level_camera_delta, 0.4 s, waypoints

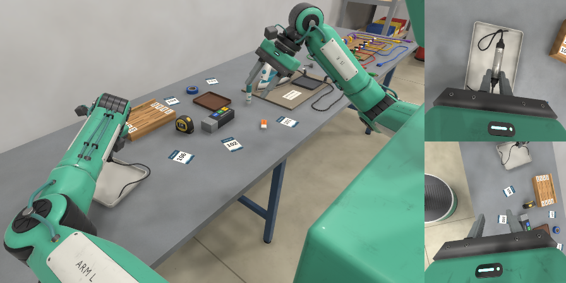R 121 358 741, -53 85 -6, -64 -35 69, 50. L -335 554 679, -36 91 20, 48 0 88, 18. Base. Camera 663, -1 59 80, 100 2 0

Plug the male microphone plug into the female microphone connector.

R500500500 L497570496500500500482 B500500500
